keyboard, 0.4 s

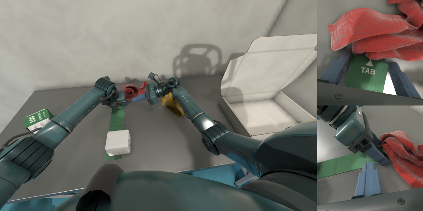R -120 452 474, -92 38 -8, -9 1 100, 0. L -220 500 490, -6 90 43, 99 0 14, 72. Base. Camera 1316, 0 72 69, 100 0 0

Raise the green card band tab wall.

L> x7
